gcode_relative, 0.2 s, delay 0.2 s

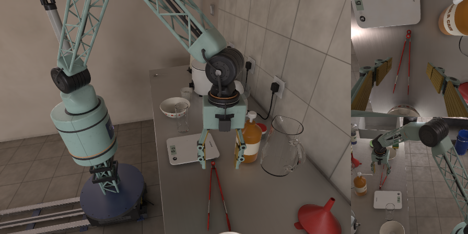R 636 -579 1032, -2 -8 -100, 98 -22 0, 100. Camera 455 -1048 1585, 7 81 -58, 99 -14 -8

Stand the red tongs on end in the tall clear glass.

G91 G1 X-5.9 Y-2.2 Z-30.0
